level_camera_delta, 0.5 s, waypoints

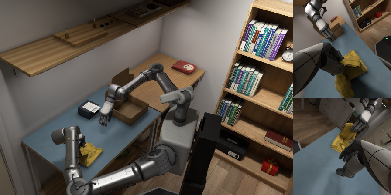R -143 1258 1343, 1 100 0, -49 0 -87, 34, tips 14 26 135, 25 76 136, 6 76 136, -12 76 132. L -278 1248 1080, 3 100 4, -47 5 -88, 0, tips 18 -48 132, 25 -63 136, 7 -62 135, -11 -58 132. Base. Camera 2161, 6 60 80, 99 -10 0

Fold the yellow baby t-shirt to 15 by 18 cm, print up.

R500500500500500500499t500500500i500500500 L501499502499500501500t500490496i498511496m500505498r500501500 B500500500
